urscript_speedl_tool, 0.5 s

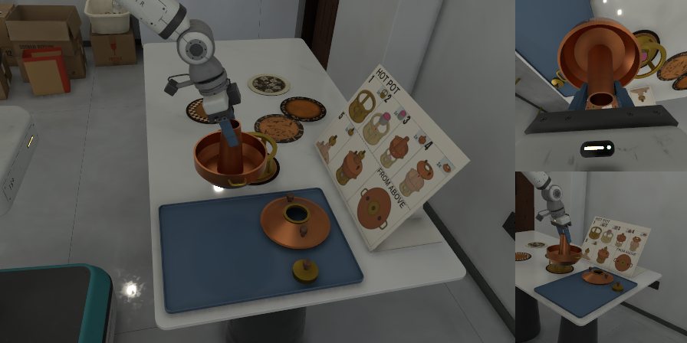R -22 554 767, 34 94 0, -2 1 100, 47. Camera 771, 4 65 76, 100 -6 0

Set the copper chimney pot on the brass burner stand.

speedl(in_tool([-0.080, 0.207, 0.035, 0.00, 0.00, 0.00]), a=5)
rq_move(169)
